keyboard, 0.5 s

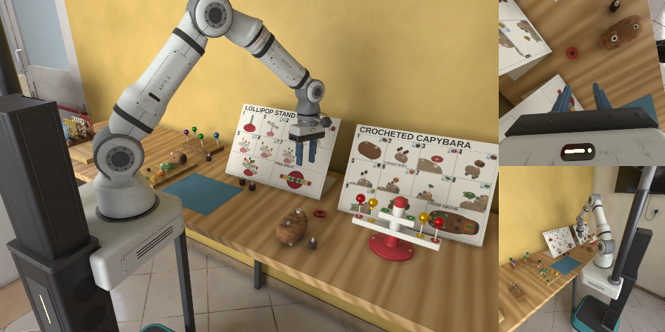R 180 450 999, 0 100 -8, -84 -4 -53, 42. Base. Camera 631, 0 43 91, 100 1 0

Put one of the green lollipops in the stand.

> a77 r5 w84 k2 q4 l2
